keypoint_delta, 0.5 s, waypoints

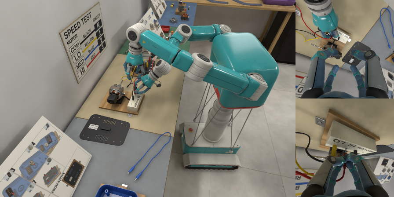R -72 735 789, -71 69 -15, -27 -46 -85, 1, tips 0 -1 120, 7 0 123, 0 13 121, -11 0 122. L -76 560 720, -12 99 -4, 86 9 -51, 47, tips 0 30 123, 30 0 123, 0 -31 123, -30 0 123. Base. Camera 823, -1 71 70, 100 1 0

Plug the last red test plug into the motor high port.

R497506500498497495501501503t500511492i476500482m500480487r521500486 L500500500496500502504501498i500500500m500500501r500500500 B500500500
